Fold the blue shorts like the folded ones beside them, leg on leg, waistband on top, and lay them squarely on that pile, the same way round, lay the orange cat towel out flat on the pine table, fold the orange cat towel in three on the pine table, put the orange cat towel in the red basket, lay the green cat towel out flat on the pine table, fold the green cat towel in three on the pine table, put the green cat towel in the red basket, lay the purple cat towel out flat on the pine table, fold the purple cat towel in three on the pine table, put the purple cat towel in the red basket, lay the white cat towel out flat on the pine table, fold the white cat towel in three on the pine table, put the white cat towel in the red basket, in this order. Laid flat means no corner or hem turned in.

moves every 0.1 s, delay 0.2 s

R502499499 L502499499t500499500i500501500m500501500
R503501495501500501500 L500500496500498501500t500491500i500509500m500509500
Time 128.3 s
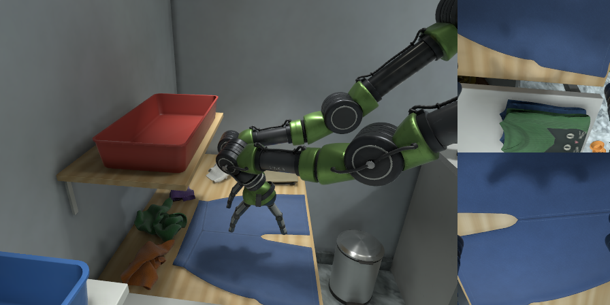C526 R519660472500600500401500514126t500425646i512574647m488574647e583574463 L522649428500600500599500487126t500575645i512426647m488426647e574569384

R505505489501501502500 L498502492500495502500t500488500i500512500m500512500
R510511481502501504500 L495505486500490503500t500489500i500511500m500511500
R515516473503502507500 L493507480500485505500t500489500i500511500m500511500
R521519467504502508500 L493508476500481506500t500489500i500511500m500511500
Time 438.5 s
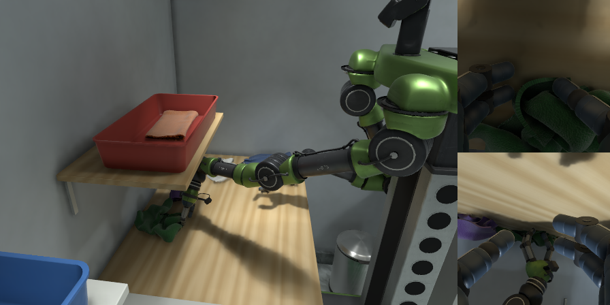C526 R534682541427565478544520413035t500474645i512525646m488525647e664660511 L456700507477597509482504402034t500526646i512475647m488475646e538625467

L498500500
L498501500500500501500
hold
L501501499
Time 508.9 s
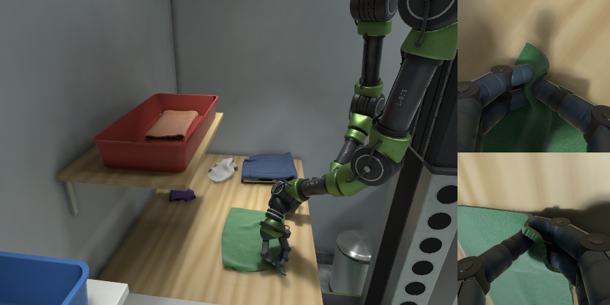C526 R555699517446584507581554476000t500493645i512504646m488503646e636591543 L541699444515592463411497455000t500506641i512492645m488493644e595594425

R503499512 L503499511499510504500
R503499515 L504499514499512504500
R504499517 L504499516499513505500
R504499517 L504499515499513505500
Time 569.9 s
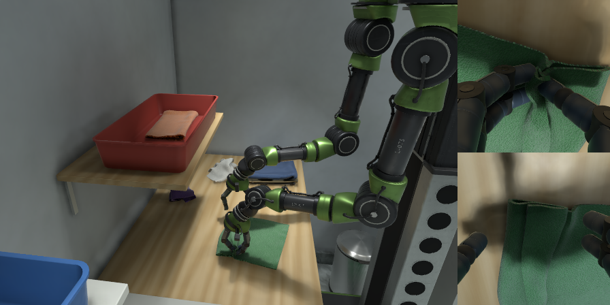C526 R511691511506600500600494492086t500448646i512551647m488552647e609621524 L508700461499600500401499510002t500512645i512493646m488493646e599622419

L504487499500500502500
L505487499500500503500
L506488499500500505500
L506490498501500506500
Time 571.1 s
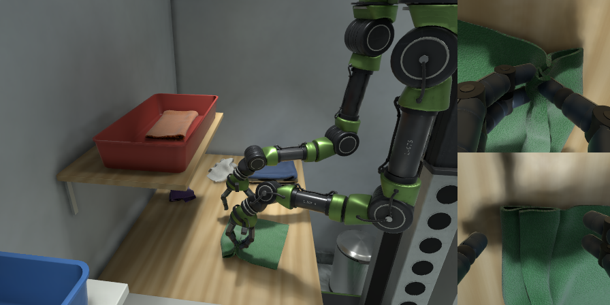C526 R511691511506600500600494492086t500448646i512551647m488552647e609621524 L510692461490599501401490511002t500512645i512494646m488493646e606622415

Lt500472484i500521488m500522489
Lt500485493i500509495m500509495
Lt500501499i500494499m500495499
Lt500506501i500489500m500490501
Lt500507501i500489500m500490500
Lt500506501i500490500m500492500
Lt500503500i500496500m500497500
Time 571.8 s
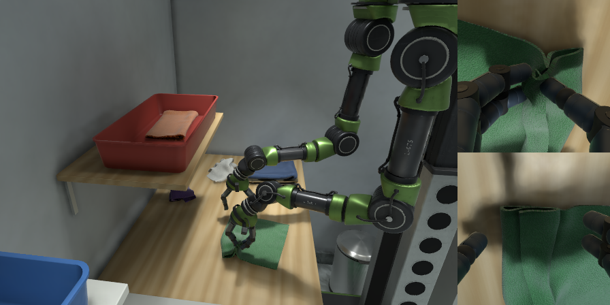C526 R511691511506600500600494492086t500448646i512551647m488552647e609621524 L511692461490599501401490511011t500515645i512488646m488487646e606622415

Lt500501500i500500501
Lt500499500i500502500m500502500
hold
Li500501500m500501500
hold
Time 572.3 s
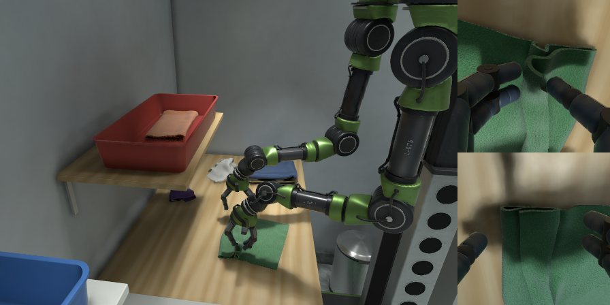C526 R511691511506600500600494492086t500448646i512551647m488552647e609621524 L511692461490599501401490511022t500520645i512481647m488481646e606622415

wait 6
L501500499
L501501499
L501502498
L501503498
L501503498
L500502498
L500501499
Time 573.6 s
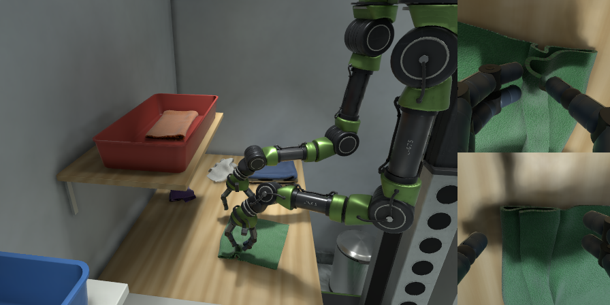C526 R511691511506600500600494492086t500448646i512551647m488552647e609621524 L511693460490599501401490511021t500519646i512482647m488482646e607622415

L500501499
hold
hold
hold
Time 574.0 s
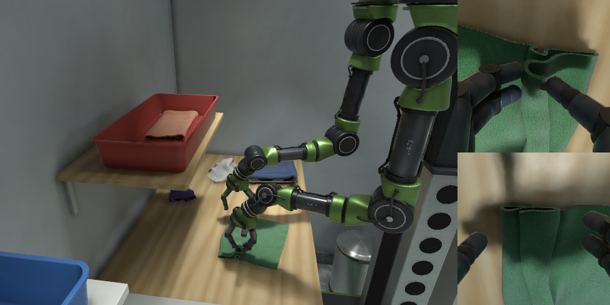C526 R511691511506600500600494492086t500448646i512551647m488552647e609621524 L510694460490599501401490511021t500519646i512482647m488482646e606622415

Lt500496500i500505500m500504500
Lt500495500
Lt500495500i500505500m500505500
Lt500495500i500506500m500505500
Lt500495500i500505500m500505500
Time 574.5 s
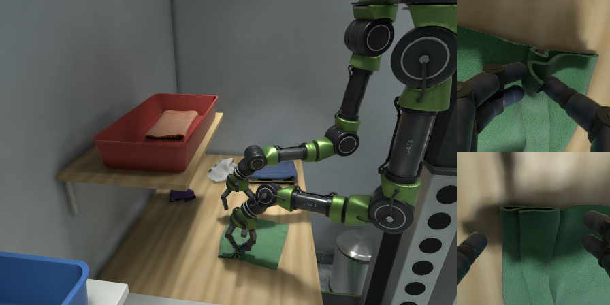C526 R511691511506600500600494492086t500448646i512551647m488552647e609621524 L510694460490599501401490511012t500515646i512486647m488485646e606622415

Lt500495500i500506500m500505500
Lt500495500i500506500m500505500
Lt500495500i500506500m500505500
Lt500494500i500507500m500505500
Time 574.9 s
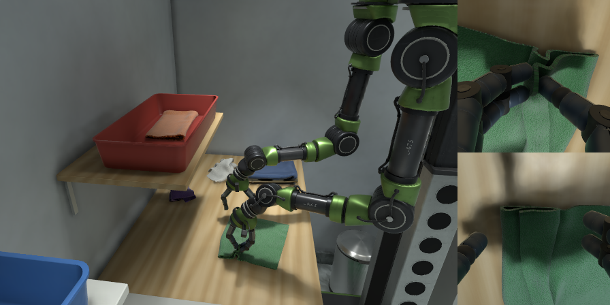C526 R511691511506600500600494492086t500448646i512551647m488552647e609621524 L510694460490599501401490511003t500511646i512491647m488490647e606622415

Lt500498499i500508499m500506499
Lm500507499
Li500505498m500508499
Lt500495498i500505498m500505499
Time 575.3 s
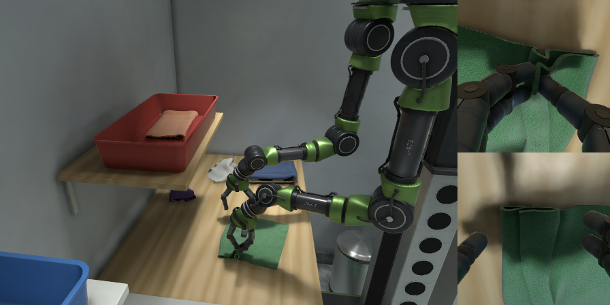C526 R511691511506600500600494492086t500448646i512551647m488552647e609621524 L510694460490599501401490511002t500511647i512494649m488492648e606622415

Lt500483492i500514493m500511494
Lt500471484i500523487m500520488
Lt500464476i500530481m500526483
Lt500465477i500529482
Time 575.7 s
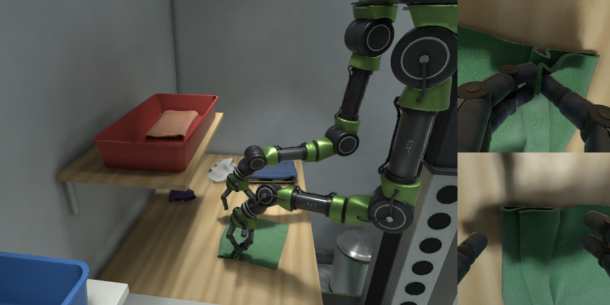C526 R511691511506600500600494492086t500448646i512551647m488552647e609621524 L510694460490599501401490511000t500512647i512495648m488494647e606622415

Li500528483m500524485
Lt500468479m500524486
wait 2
L501496500
L501492500
L501486499
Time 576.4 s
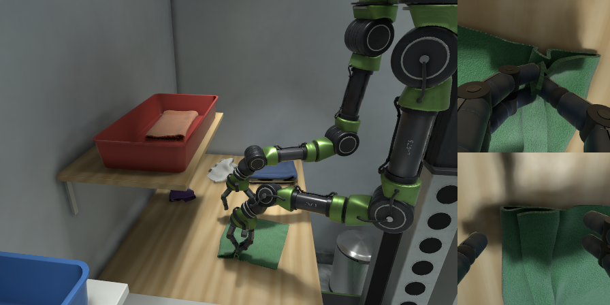C526 R511691511506600500600494492086t500448646i512551647m488552647e609621524 L510694460490599501401490511000t500508645i512497647m488496646e606622415

L500482499
L500479499
L499478499500500499500
L498478498499500497500
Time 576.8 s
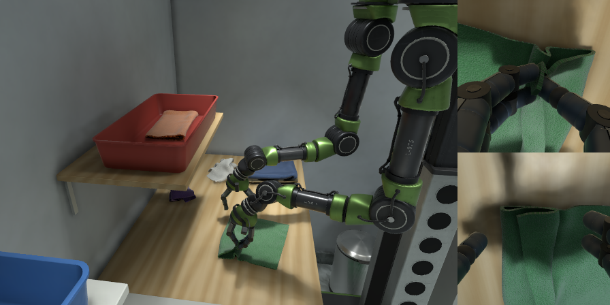C526 R511691511506600500600494492086t500448646i512551647m488552647e609621524 L510690459490599501401490511000t500508645i512497647m488496646e607622414

L497479498499500496500
L495479498499500495500
L494479499499499495500
L493481499499499495500
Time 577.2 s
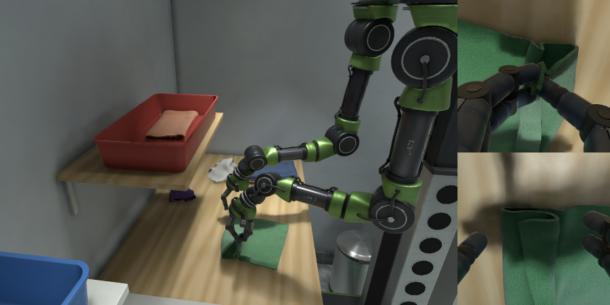C526 R511691511506600500600494492086t500448646i512551647m488552647e609621524 L510683459492600501401492511000t500508645i512497647m488496646e607622415

L494483499499500496500
L495487499500500496500
L497490499
L498494500
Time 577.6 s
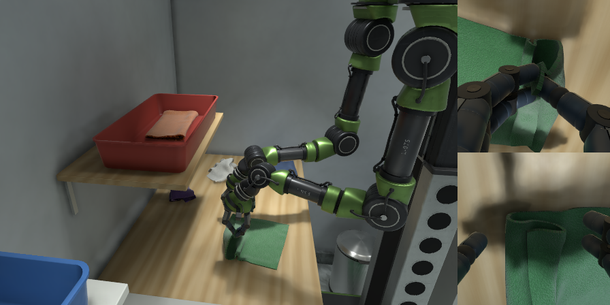C526 R510691511506600500600494492086t500448646i512551647m488552647e609621524 L507677459498600500401498510000t500508645i512497647m488496646e603622417

hold
hold
hold
hold
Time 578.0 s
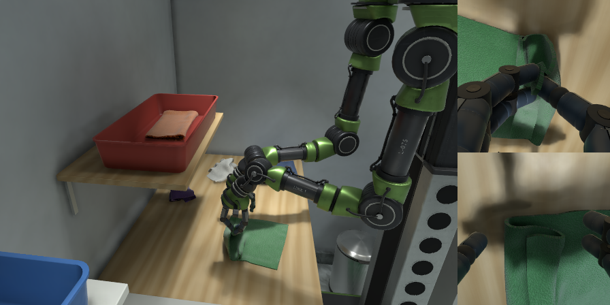C526 R511691511506600500600494492086t500448646i512551647m488552647e609621524 L506674458500600500401500510000t500508645i512497647m488496646e601622418

Rt500501500
R501500498499500497500t500509500i500492500m500492500
R500500496499500494500t500512500i500489500m500489500
R499501494498499489500t500512500i500489500m500489500
R498502493498499485500t500512500i500489500m500489500
R498503492497500482500t500506500i500488500m500488500
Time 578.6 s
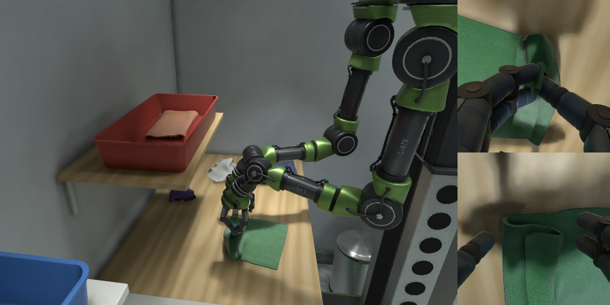C526 R511691510512599499599488493067t500458646i512542647m488542647e606621524 L506674458500600500401500510000t500508645i512497647m488496646e601622418

R498504493497500483500t500505500i500495500m500495500
R500507494497500487500t500504500i500494500m500495500
R502510496498500492500t500506499i500497499m500497499
R503511498t500515496i500489497m500488497
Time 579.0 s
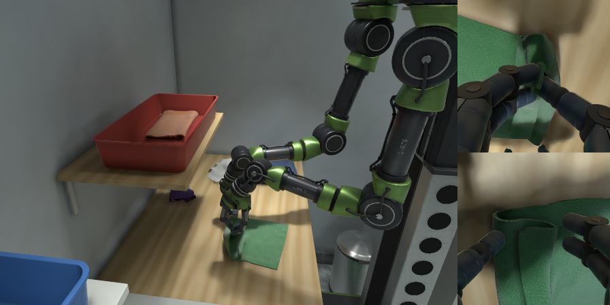C526 R510692508529596496595471494051t500465646i512534647m488534647e597619522 L506674458500600500401500510000t500508645i512497647m488496646e601622418

R503510498t500505499i500496499m500496499
R503508499t500497501i500501501m500501501
R502506499
Ri500503501m500503501
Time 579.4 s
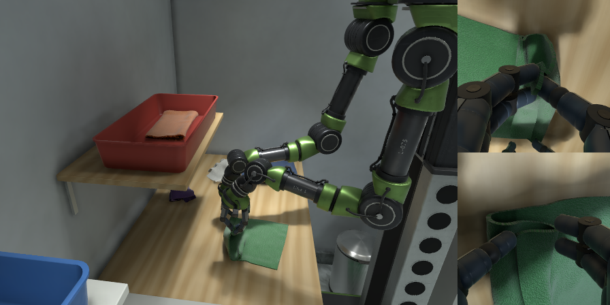C526 R511696507534594495594466494034t500475644i512527645m488527645e592618522 L506674458500600500401500510000t500508645i512497647m488496646e601622418

R501501500
R501500500
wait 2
Rt500499500
R501500500
R501501500
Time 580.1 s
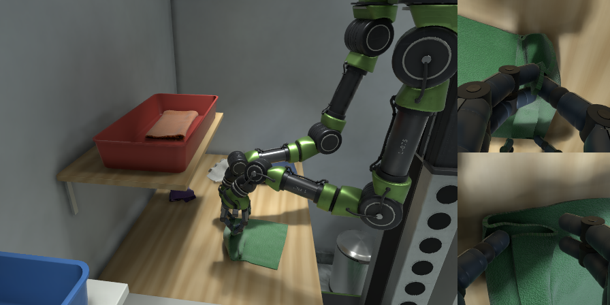C526 R511697507534594495594466494045t500469645i512530647m488530647e592618522 L506674458500600500401500510000t500508645i512497647m488496646e601622418

R501503500
hold
hold
hold
hold
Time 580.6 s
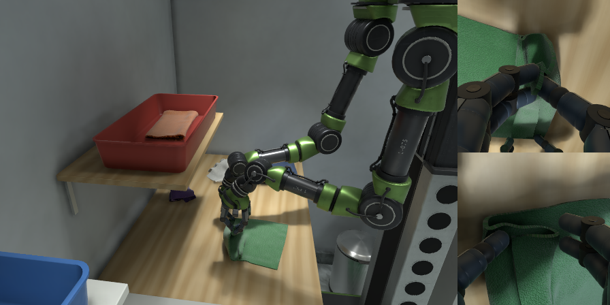C526 R511698507533594495594466494044t500469645i512530647m488530647e592618522 L506674458500600500401500510000t500508645i512497647m488496646e601622418

hold
L505501499500500502500
R501501500 L510503499500500504500
Rt500498501 L516506499501500507500
L521509498502500510500
L523511498502500511500
L523512498502500512500
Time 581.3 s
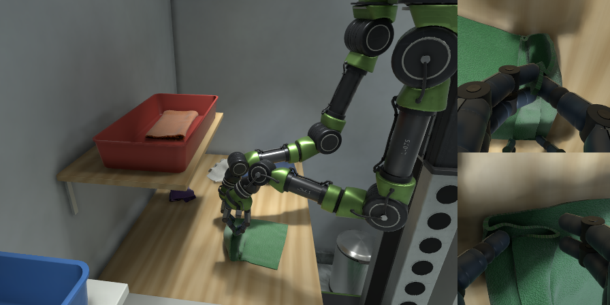C526 R511698507533594495594466494044t500469645i512530647m488530647e592618522 L508675458496600500401496510000t500508645i512497647m488496646e604622416

Rt500498500 L523513498502500512500
L523514498502501511500
Rt500498500 L522515498502500511500
L521515497501500511500
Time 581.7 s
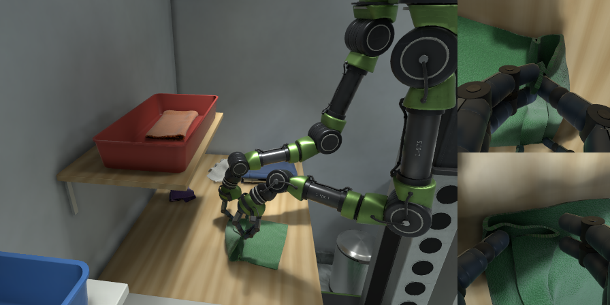C526 R511698507533594495594466494045t500469646i512530647m488530647e592618522 L517680458481598503402481510000t500508645i512497647m488496646e618620407

L521516498501500511500
L521516498502500511500
L519515499502500510500
L517514499502501509500
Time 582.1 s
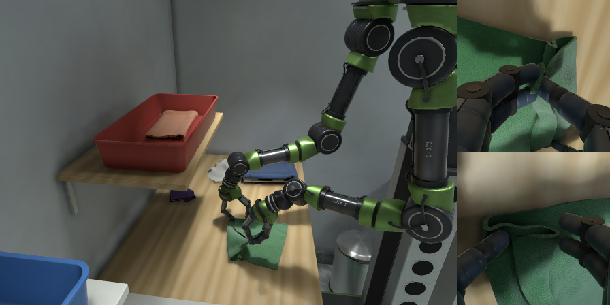C526 R511698507533594495594466494045t500469645i512530647m488530647e592618522 L523685457470595504405470510000t500508645i512497647m488497646e622619401

L513511499501501507500
Rt500497501 L510508499501500505500
hold
hold
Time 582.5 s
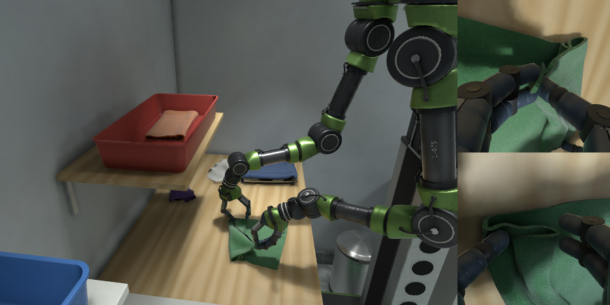C526 R511698507533594495594466494045t500469645i512530647m488530647e592618522 L528690456460592505409460510000t500508645i512497647m488497646e625617396

hold
L501500500
hold
Rt500497500
R502500500
R502498499500500499500
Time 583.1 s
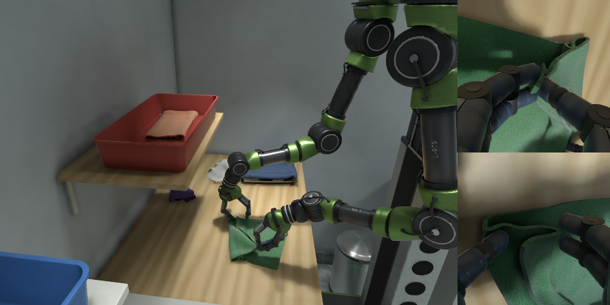C526 R511698507533594495594466494045t500468646i512530647m488530647e592618522 L529691456458591506410458509000t500508645i512497647m488497646e625617394

R504497499
R507498498
R510499498
R512499497t500500501
R512498497t500501500
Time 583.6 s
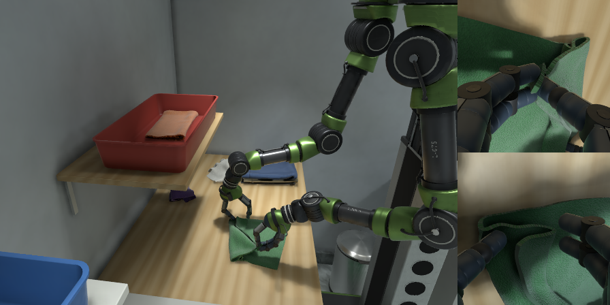C526 R512698506534594495594466494047t500466646i512530647m488530647e592618522 L529691456458591506410458509000t500508645i512497647m488497646e625617394

R512498497
R511497497t500502500
R510496497t500502500
R510495496
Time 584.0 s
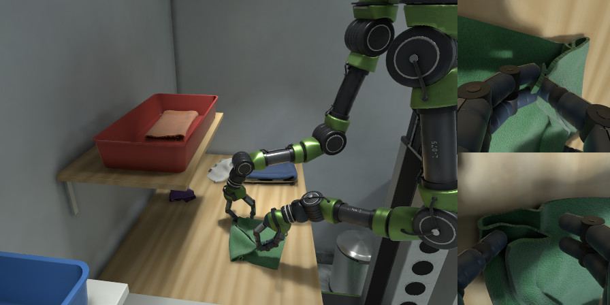C526 R517697505534594495594466494046t500467646i512530647m488530647e597619522 L529691456458591506410458509000t500508645i512497647m488497646e625617394

R510493496
R508492497
R507492497
R505493498
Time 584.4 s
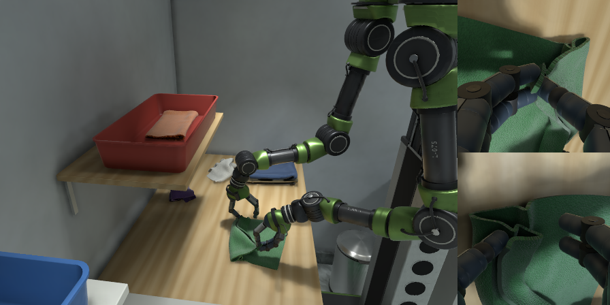C526 R520695504534594495594466494045t500468646i512530647m488530647e600620522 L529691456458591506410458509000t500508645i512497647m488497646e625617394

R503494498
R502496499
hold
hold
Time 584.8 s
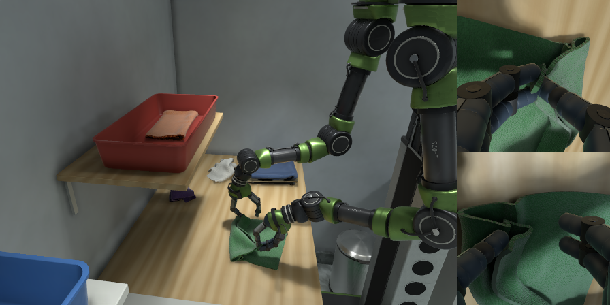C526 R521693503534594495594466494045t500468646i512530647m488530647e602620522 L529691456458591506410458509000t500508645i512497647m488497646e625617394

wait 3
R501500498
R501501497
R500502495
R500502493501500500500
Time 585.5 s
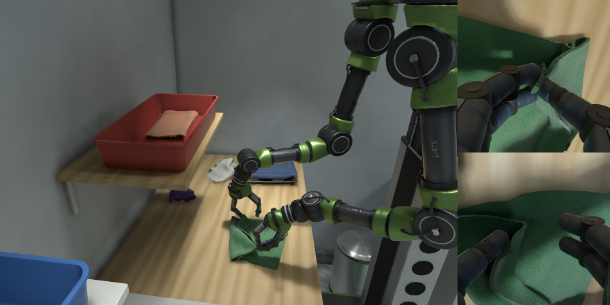C526 R521693503534594495594465494045t500468646i512530647m488530647e602620522 L529691456458591506410458509000t500508645i512497647m488497646e625617394

R500502493
R501501493
R501500494
R501499495
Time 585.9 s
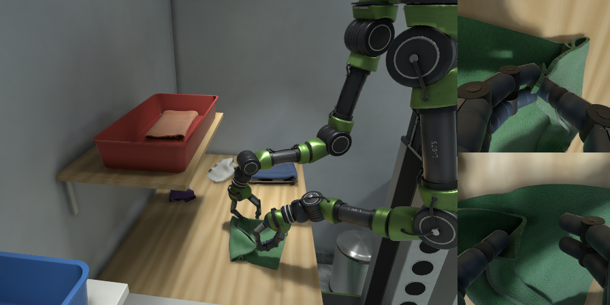C526 R521694501534594496594465494045t500468646i512530647m488530647e601620522 L529691456458591506410458509000t500508645i512497647m488497646e625617394

hold
hold
hold
R500500500t500505500i500495500m500495500
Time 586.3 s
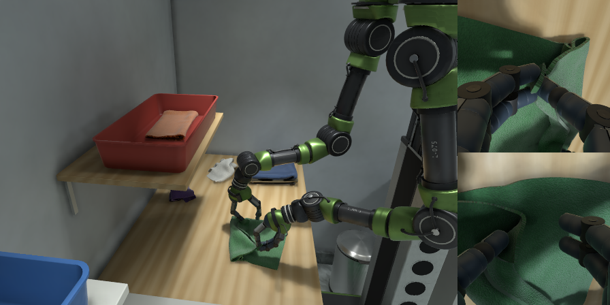C526 R521694499534594496594465494045t500468646i512530647m488530647e601620521 L529691456458591506410458509000t500508645i512497647m488497646e625617394

R499500501t500506500m500494500
R498500501t500506500i500494500
R498500501t500506500i500494500m500494500
R498500500t500506500i500494500m500494500
R498500500t500506500i500494500m500494500
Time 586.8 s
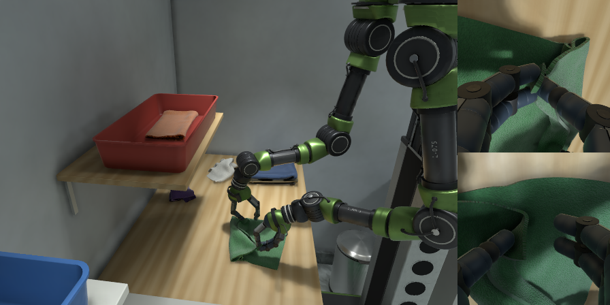C526 R520694500534594496594465494034t500474646i512525647m488525647e600620521 L529691456458591506410458509000t500508645i512497647m488497646e625617394

Rt500506500i500494500m500494500
R498500501t500506500i500494500m500494500
R498500501t500506500i500494500m500494500
R498500501t500506500i500494500m500494500
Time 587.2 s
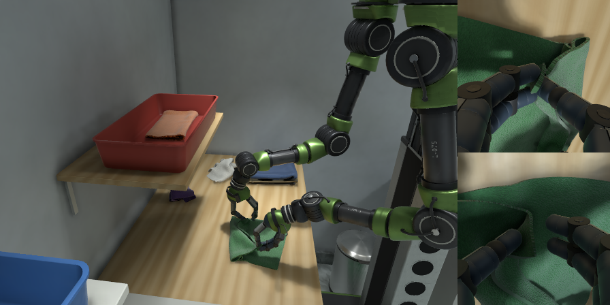C526 R519694500534594496594465494020t500481646i512518647m488518647e599620521 L529691456458591506410458509000t500508645i512497647m488497646e625617394

R498499500t500506500i500494500m500494500
R498499500t500506500i500494500m500494500
R498500500t500506500i500494500m500494500
Rt500506500i500494500m500494500
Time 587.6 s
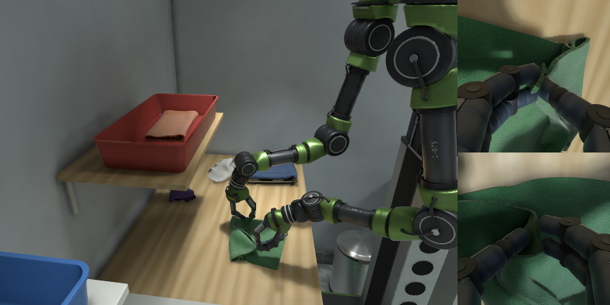C526 R518694500534594496594465494006t500488646i512512647m488512647e598620521 L529691456458591506410458509000t500508645i512497647m488497646e625617394

R499500501t500506500i500494500m500494500
Rt500506499i500494499m500493499
Rt500503499i500498499m500497499
Rt500515492i500489495m500487494
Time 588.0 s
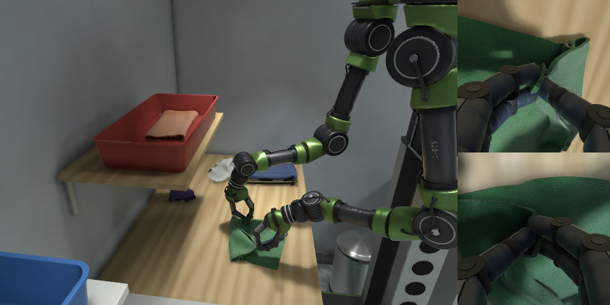C526 R517694500534594496594465494000t500494647i512505647m488507648e597619521 L529691456458591506410458509000t500508645i512497647m488497646e625617394

Rt500526484i500481490m500478488
Rt500533476i500475485m500471483
Rt500531478
hold
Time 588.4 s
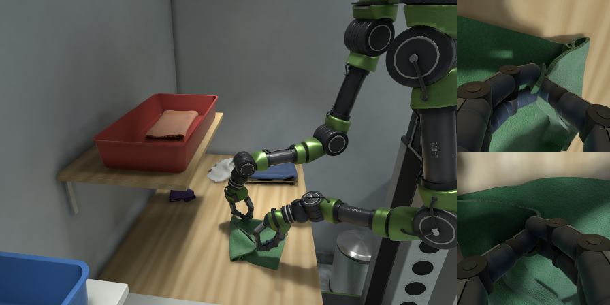C526 R517694500534594496594465494000t500498644i512500645m488506647e597619521 L529691456458591506410458509000t500508645i512497647m488497646e625617394

R502498500500500501500 L500499500
R503493501500500502500 L498495499500500498500
R505486502500499503500 L494489499499500496500
R508477504500499505500 L489481498499500493500
R510470505500499506500 L486475498498500491500
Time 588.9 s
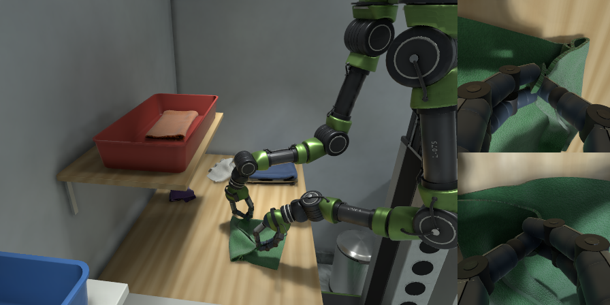C526 R518693500533594496594467494000t500498644i512499645m488505647e598620521 L529690456459591506409459509000t500508645i512497647m488497646e625617395

R511466506501500507500 L485471498498500489500
R511464506501499508500 L485469498498500489500
R510464505501499508500 L488469498499500489500
R510464503500499507500 L490468498499500489500
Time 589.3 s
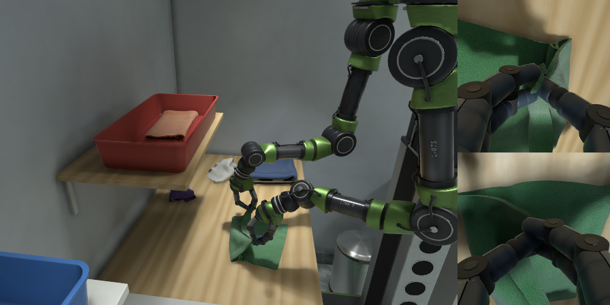C526 R521683502526597496596474494000t500498644i512499644m488505647e606621523 L524682455469595504405469509000t500508645i512497647m488497646e625618399

R510464502500499507500 L494467497498501490500
R511463501501500506500 L497466497498501491500
R510463501501500506500 L499466496499500493500
R510463500501500505500 L500465496499500494500
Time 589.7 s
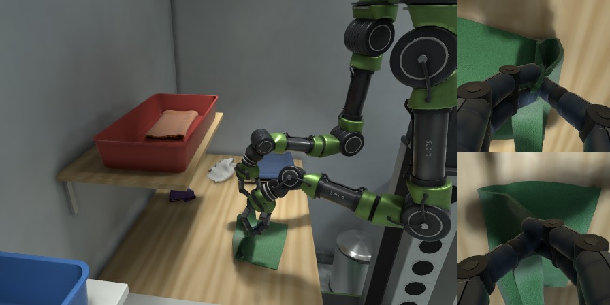C526 R523671503517598497598483496000t500499644i512498644m488505647e614622525 L521671454481598503402481510000t500508645i512497647m488497646e622619404

R509464500501499505500i500481488 L500465496499500495500
R509464499501499505500 L500464496499500495500
R510464499501499505500 L500464497499500495500
R509463499501500505500 L501463497499500494500
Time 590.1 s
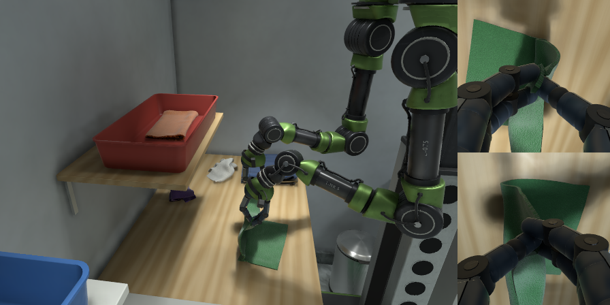C526 R526659503510599498599489496000t500499644i512498644m488506647e618622526 L521659453488599502401488511000t500508645i512497647m488497646e619620407

R510464500501500504500 L501463497499500494500
R509465500500500504500 L502463497499500495500
R509468499500499504500 L502466497499500495500
R507472499500499504500 L503470497499500496500
